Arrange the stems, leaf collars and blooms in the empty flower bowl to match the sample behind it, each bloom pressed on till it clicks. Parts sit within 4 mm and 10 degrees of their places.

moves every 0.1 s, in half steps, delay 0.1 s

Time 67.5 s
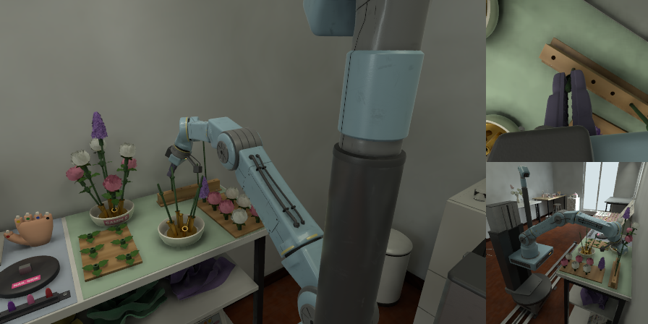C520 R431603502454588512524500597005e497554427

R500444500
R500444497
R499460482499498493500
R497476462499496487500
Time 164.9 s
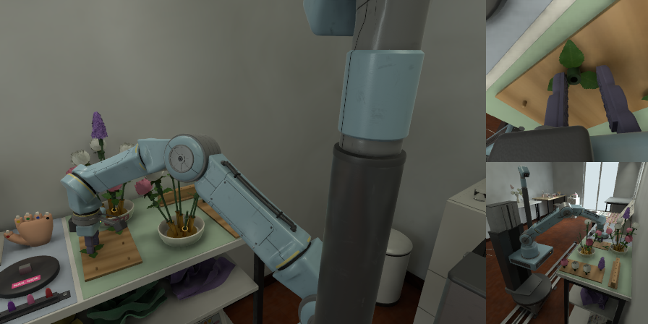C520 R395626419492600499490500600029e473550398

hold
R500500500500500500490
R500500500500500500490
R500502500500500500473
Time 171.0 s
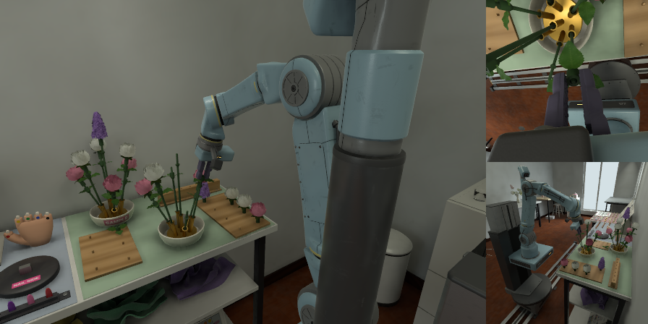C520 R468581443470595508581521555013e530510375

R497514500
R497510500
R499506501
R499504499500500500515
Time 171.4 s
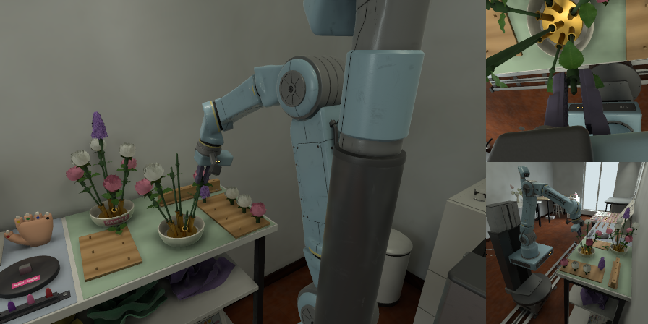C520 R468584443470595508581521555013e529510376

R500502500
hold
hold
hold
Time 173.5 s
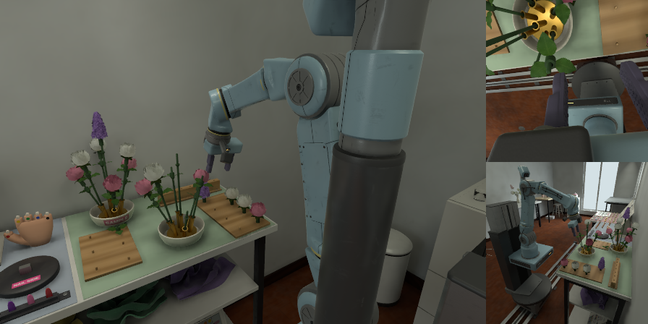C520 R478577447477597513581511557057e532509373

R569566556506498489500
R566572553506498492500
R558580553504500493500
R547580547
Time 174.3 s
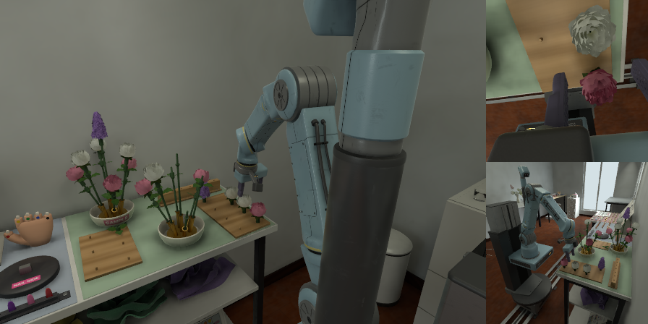C520 R498607467486597518581501559061e528515391

R496512504
hold
R500500500
hold
R499502501
R496516507
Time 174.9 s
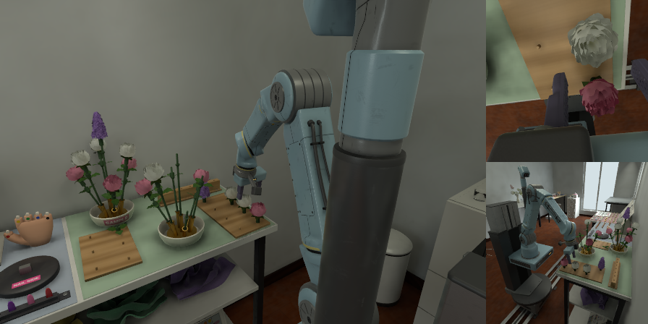C520 R497609468486597518581500559061e527516394

R493530512
R490538518
R490538518
R491532517
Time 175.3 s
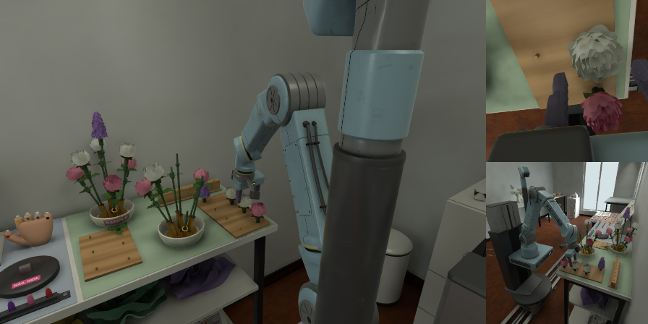C520 R496615471486597518581501559061e525519398

R495522513
R498514510
R500512508
R500508506
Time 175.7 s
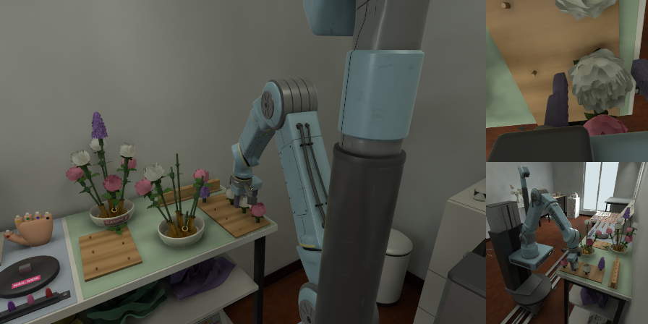C520 R494620473486597518581501558061e523522403

hold
R500502500
R500500500500500500460
R500500500500500500460
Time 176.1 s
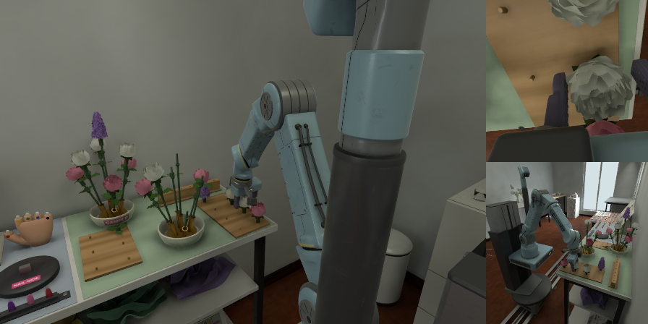C520 R494621474486597518581501558061e523522404

R500500500500500500460
R500500500500500500460
R500500500500500500490
R500500500500500500490
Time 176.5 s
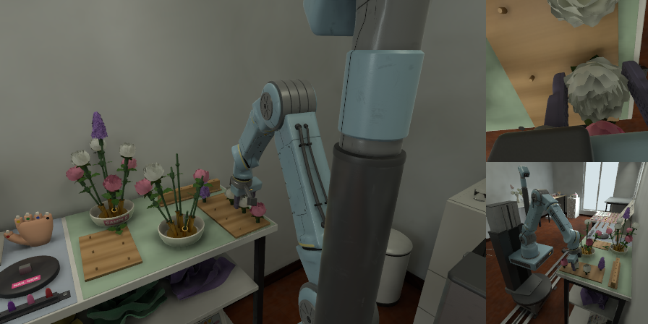C520 R494621475486597518581500558052e523522404

R500500500500500500490
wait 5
R500486500
R499470499
R495448491
R486434483
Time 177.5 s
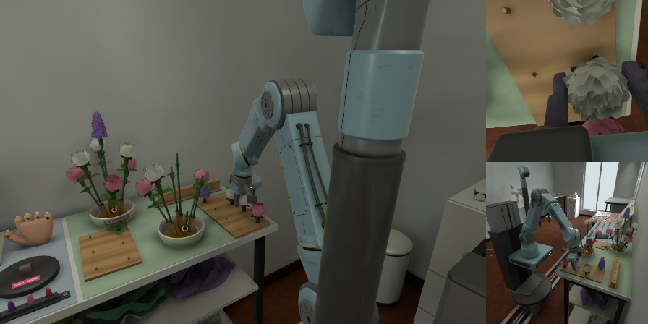C520 R494618474486597518581500558052e523521402

R476424468500500503500
R466418455
R463420449500500506500
R459420448500498508500
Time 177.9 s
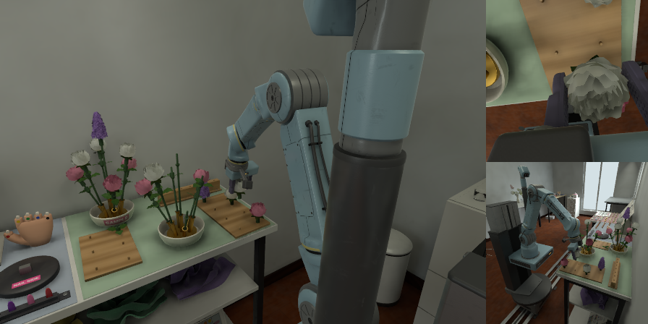C520 R490602468485597519581501558052e525516391

R459422448500498508500
R458424446500500508500
R457424442500500511500
R456428445500500514500
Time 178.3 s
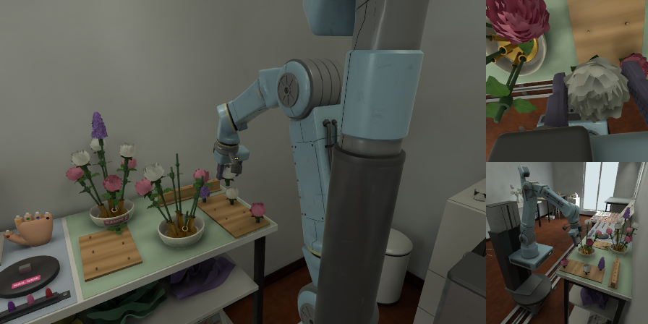C520 R481585456479596519581506559052e529511379

R455428446501500516500
R456436448501500518500
R465456459499498517500
R475478474500498514500
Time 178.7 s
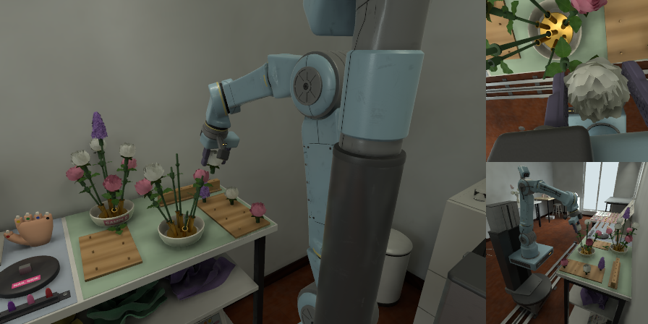C520 R471569444468593519580515558052e534509368

R483500488500500508500
R490512495500500506500
R496512501
hold
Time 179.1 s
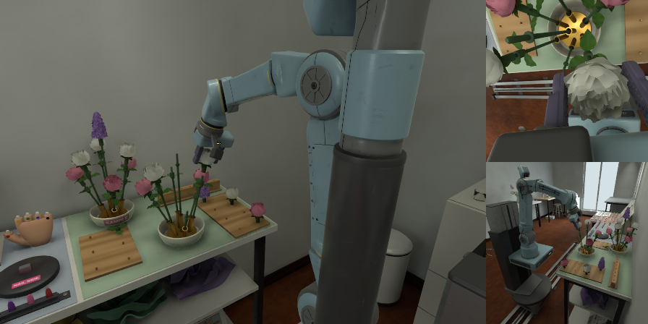C520 R467568440461590519578521559052e535508366

hold
hold
R500504500
R500506500
R499510501
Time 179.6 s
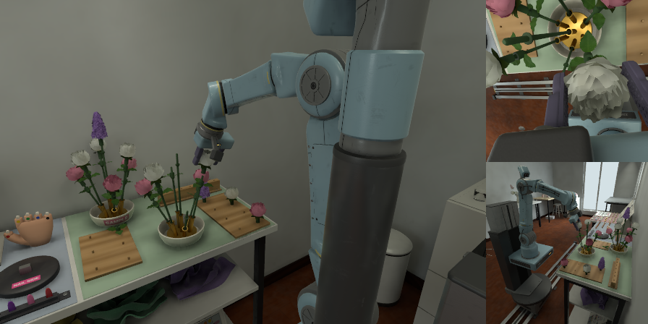C520 R467569440461590519578521559052e535508366

R497512500
R497512500
R497508500
R497506500
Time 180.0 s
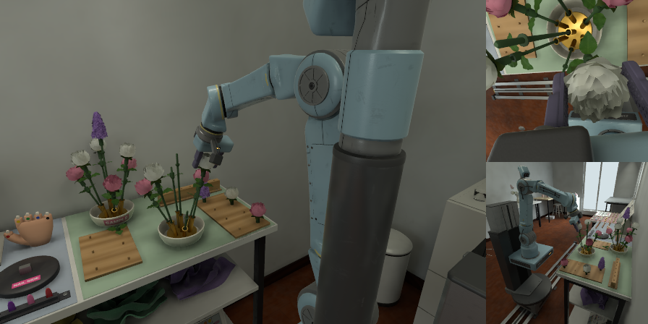C520 R467571440461590519578521559052e535508367

hold
hold
hold
R497510500
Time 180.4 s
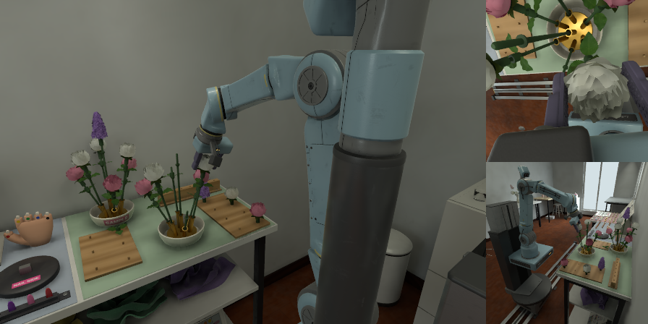C520 R466572440461590519578521559052e535508367

R496520501
R496520501
R494524500
hold
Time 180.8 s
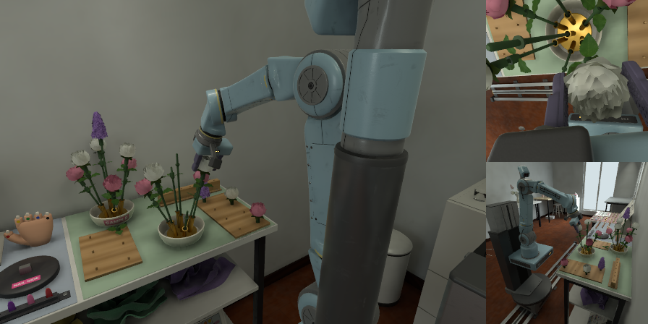C520 R466573441461590520578521559052e534508368

hold
R496512498
R499502499
R500494500
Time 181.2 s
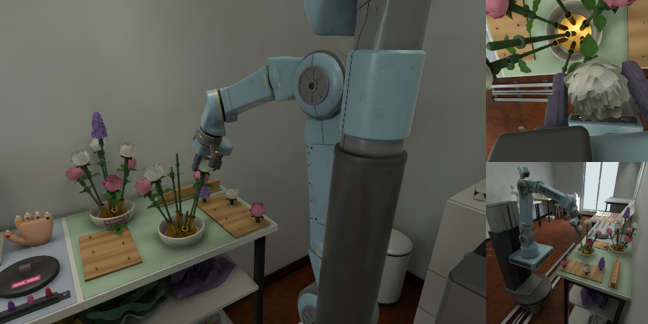C520 R466573440461590520578521559052e535508367

R503490503
R503492500
R501496499
hold
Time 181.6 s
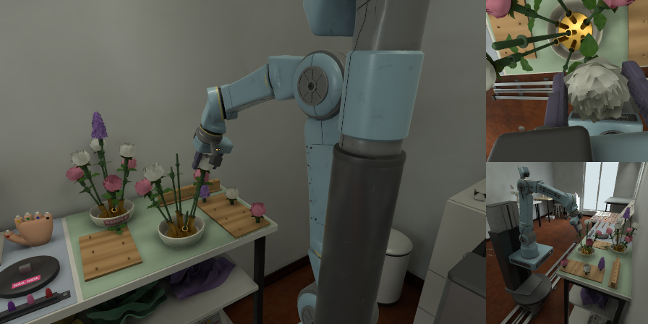C520 R466572440461590519578522559052e535508367

hold
R499506501
R497512500
R497510500
R500504500500500500510
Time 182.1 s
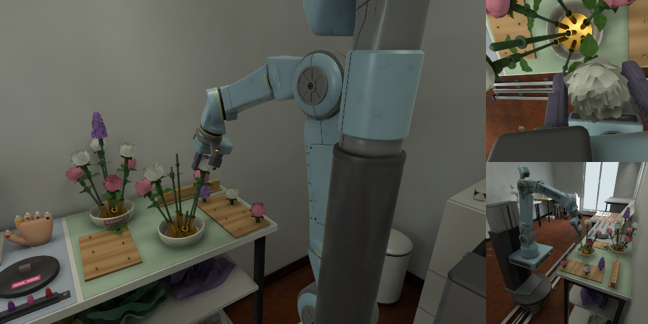C520 R466573440461590519578522559052e534508368

R500502500500500500509
hold
hold
hold
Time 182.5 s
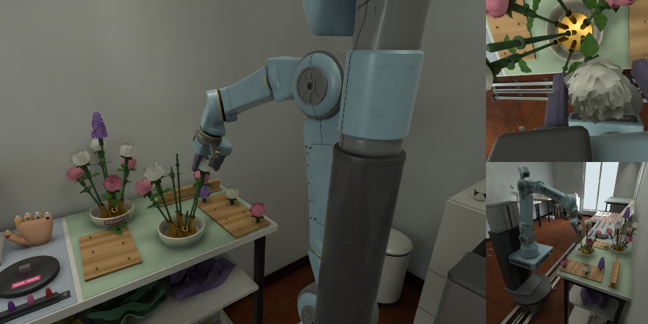C520 R466573440461590519578521559061e534508368

hold
R502490496
R505478490
R516462485
R525448482
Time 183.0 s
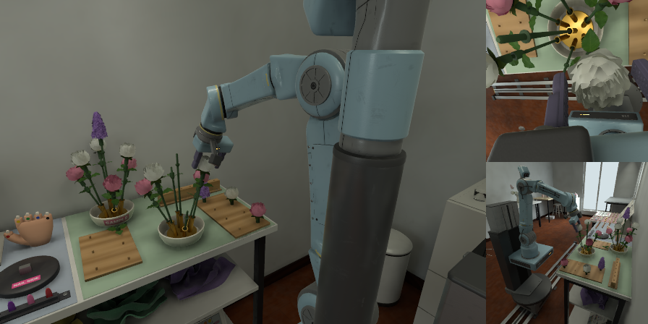C520 R467570439461590519578521559061e535508366

R528442480499504499500
R519450477500508497500
R500470465502514496500
R479486451500520494500
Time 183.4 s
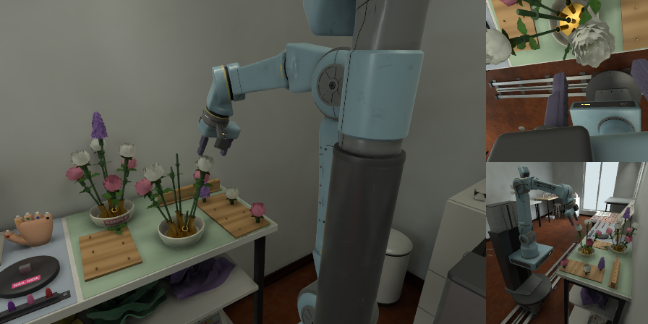C520 R472559434463590521581520556061e540507360

R456508445500524492500
R440522444502526490467
R429534448503526492500
R424540454506526492500
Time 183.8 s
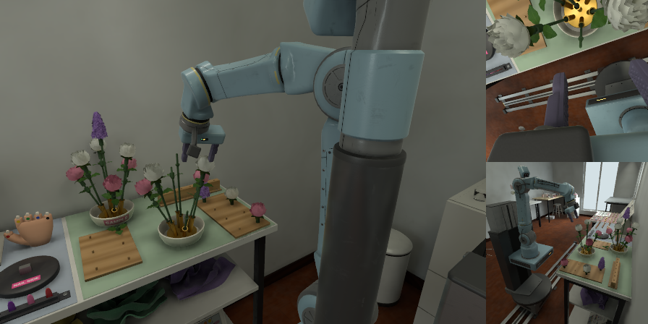C520 R461561422473592528591514540054e540507357

R423544462506526492500
R420548468504526493500
R417552479506526495500
R417554487506526495500
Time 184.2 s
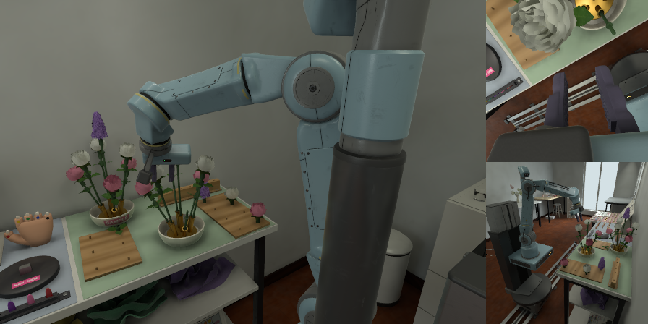C520 R444571414485592536597508522028e529509365

R418556495507524493500
R422556502509524495500
R422558510509524495500
R423558517509524495500
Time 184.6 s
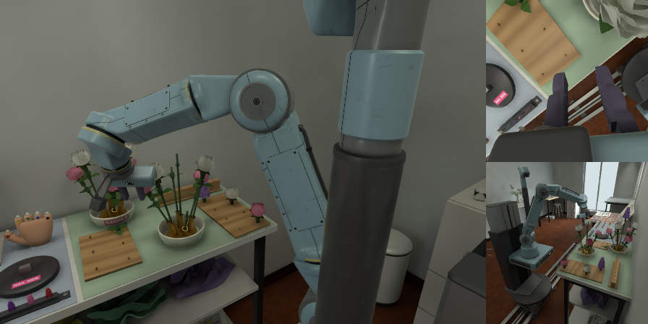C520 R426583414497590543600502503028e508515374

R426558526509522497500
R427558533511522498500
R432558542510522496500
R436558546510522496500
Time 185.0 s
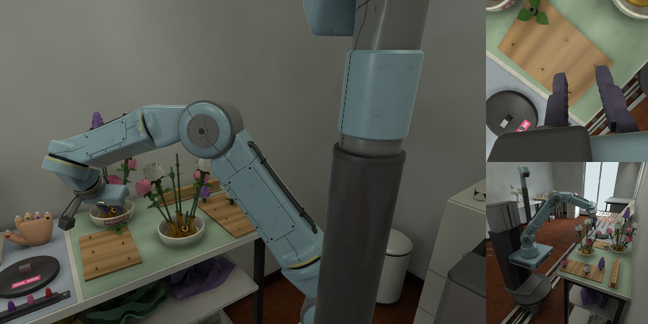C520 R410596420508587549599499485028e486529378

R442560555511522498500
R449558559513522499500
R461558567513520499500
R472558567513518499500
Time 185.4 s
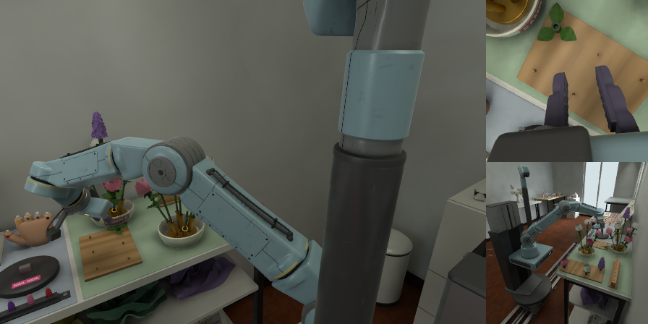C520 R398609432519582553595499468028e467548382

R488548558508514500500
R500538547506510500500
R506526533
R506520519
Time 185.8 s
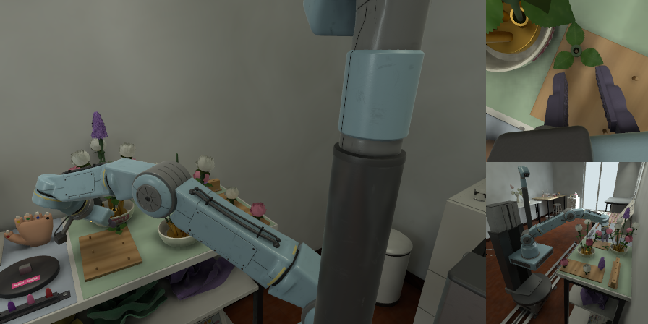C520 R396619444525579556591501459028e459563387

R505510509
hold
hold
hold
R504508507
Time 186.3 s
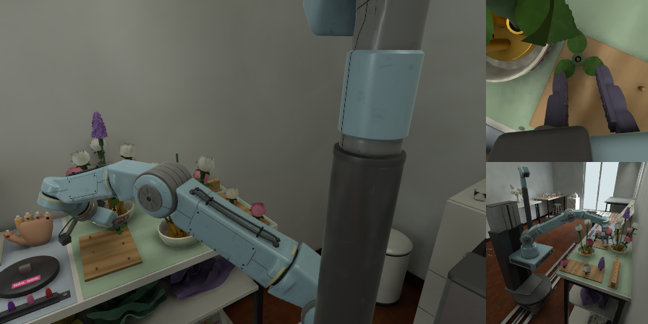C520 R397621446524579556591501459028e459564389

R509516516
R512518516
R511512512
R510508507
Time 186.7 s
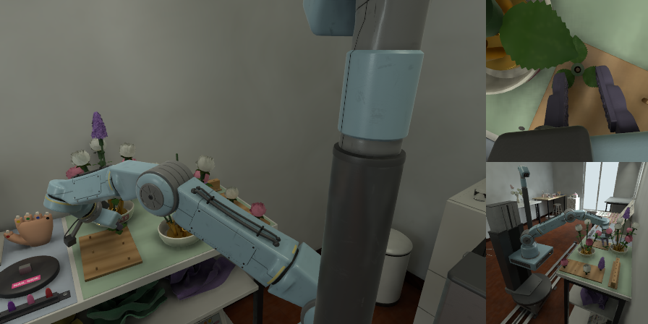C520 R399624448524579556591501459028e459564390

R507506504
R503504503
R503504503
hold
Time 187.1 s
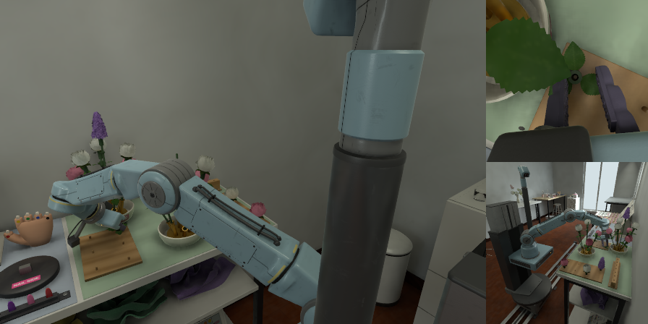C520 R400625449524579556591501459028e460563391

hold
R500500500500500500472
hold
hold
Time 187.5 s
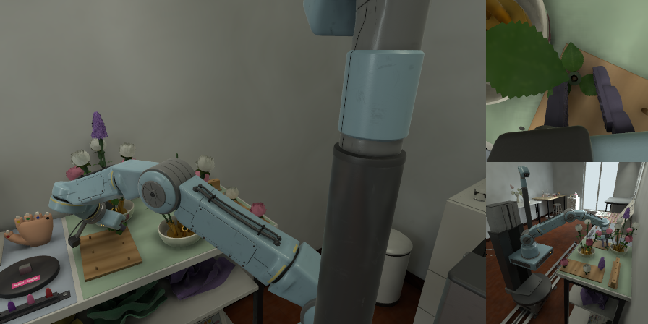C520 R400625449524579556591501459020e460563391

hold
hold
hold
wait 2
R500486500
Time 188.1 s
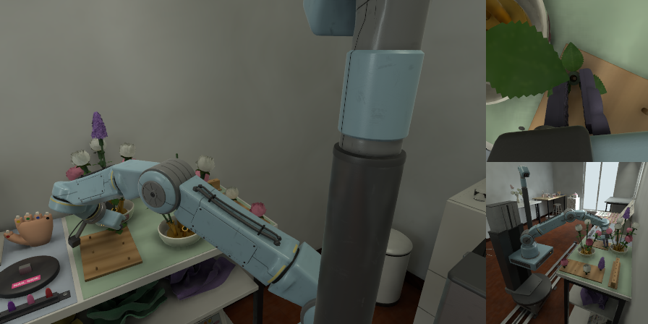C520 R400625449524579556591501459013e460563391

R499472499
R502466487504502502500
R507470472507502502500
R516464450510504505500
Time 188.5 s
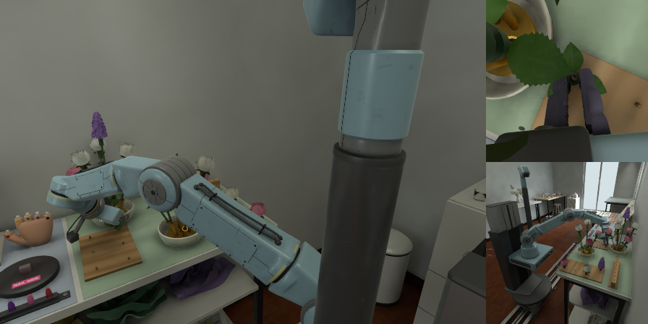C520 R400620448524579557591502459013e461560390

R526458432511504506500
R537452419513504505500e540424449
R548452419514504506500
R558454427512506507500
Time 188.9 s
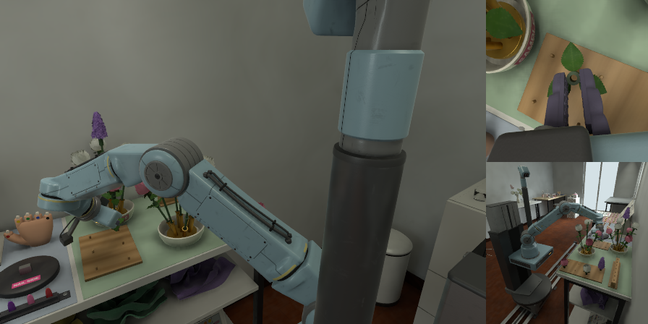C520 R406611434523574563590509457013e467546380

R567452431512506507500
R575454443514504506500
R582456453514504506500
R590458468514504509500
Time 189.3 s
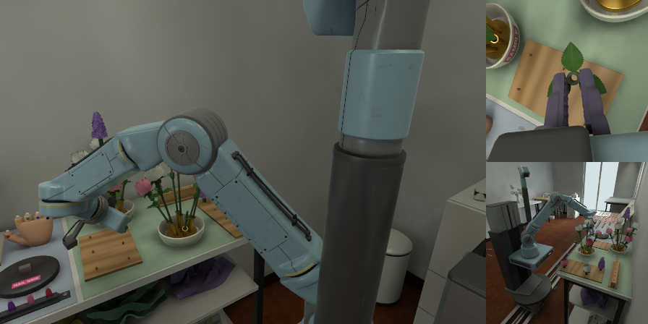C520 R420601420520569570588519456013e481530369

R597462480514504509500
R601468496514506506500
R602472509515504508500
R597478524514504509500
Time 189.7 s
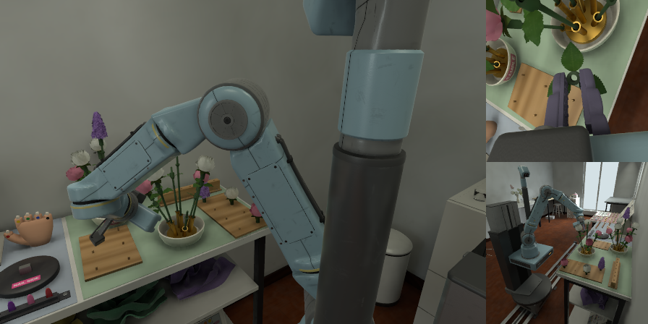C520 R441593415518562576585529456013e499518363

R594486533514504509500
R570496533512504507500
R547502530508502506500
R521510522506500503500
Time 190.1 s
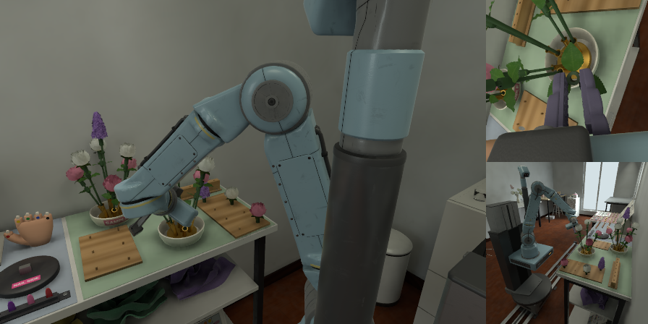C520 R460590421516555582582539458013e513512362

R505514514
R497512506
hold
R500500500
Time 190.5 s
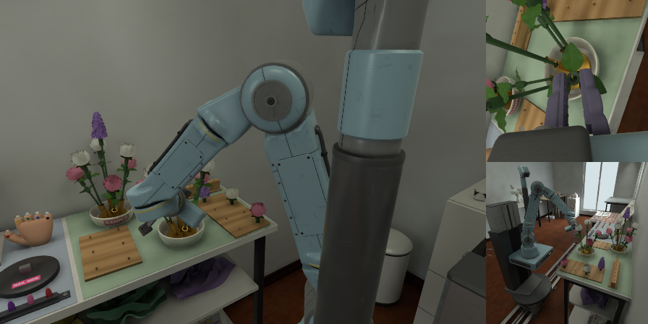C520 R462592424516553583581541459013e513512362

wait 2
R499502501
R496504501
R496506504
R498508504
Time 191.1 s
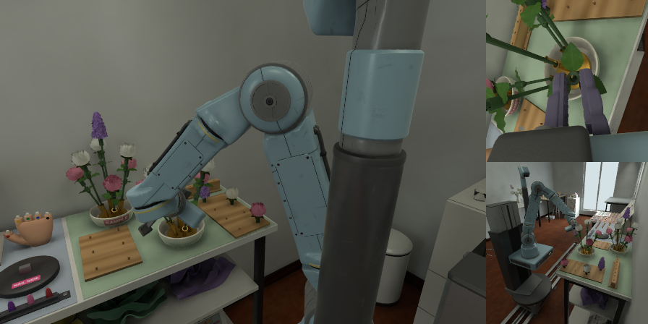C520 R462593425515553583581541459013e512512363

R498510504
R497510503
R497506503
hold
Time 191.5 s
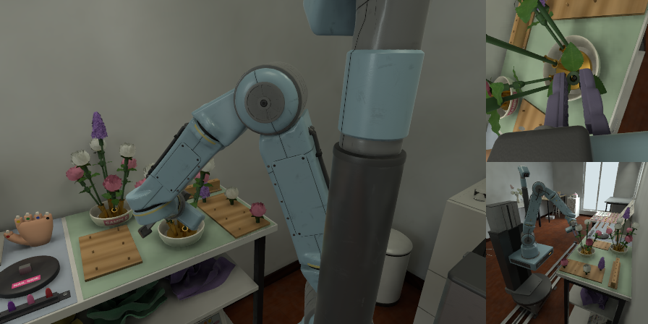C520 R461595425515553583581541459013e510513363

hold
hold
R498512504
R495522510
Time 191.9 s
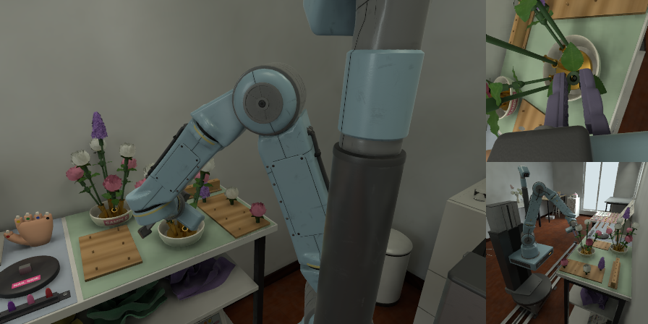C520 R461595426515553583581541459013e510513363

R495524513
R495518510
R497512506
R497510506
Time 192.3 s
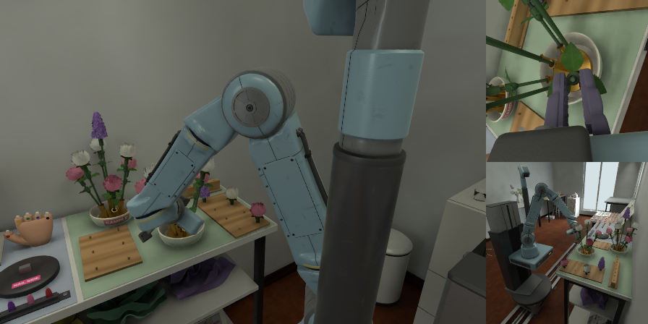C520 R460600428516553583581541459013e506515365

hold
R499504501500500500515
hold
hold
